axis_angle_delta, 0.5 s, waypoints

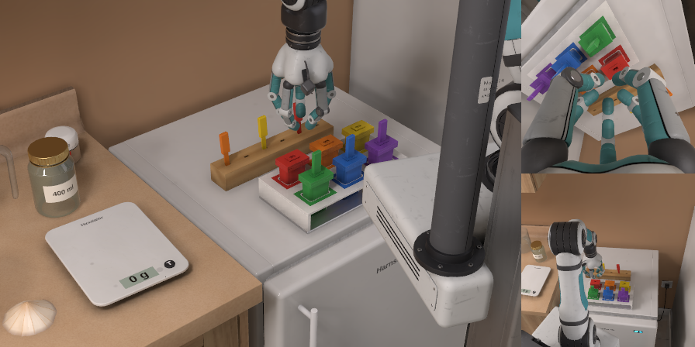R 460 212 185, 2 0 -100, 92 38 1, 28, tips 0 -22 147, 22 -7 146, 13 18 147, -13 18 147, -21 -7 146. Base. Camera -811 638 1001, 79 -22 -57, -27 -96 -1

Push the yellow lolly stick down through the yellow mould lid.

position: 13.8 3.2 -4.8; rotation: -0.12 0.99 0.01 0.9; gripper: 2.7; thumb: 0.0 -0.1 -0.1; index: -0.1 0.0 0.0; middle: 0.0 0.0 0.0; ring: 0.0 0.0 0.0; little: 0.1 0.1 0.0
base: 0.0 0.0 0.0
